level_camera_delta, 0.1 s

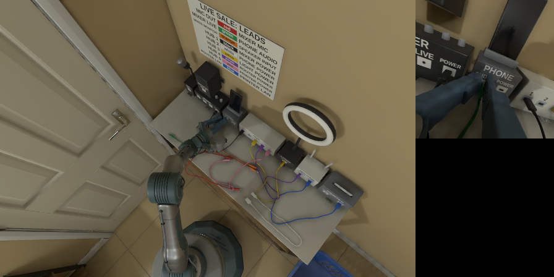R -75 1143 560, 71 17 68, 70 -12 -70, 7. Base. Camera 2046, -13 92 37, 99 14 0

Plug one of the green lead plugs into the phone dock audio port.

R508499508501500500493 B500500500
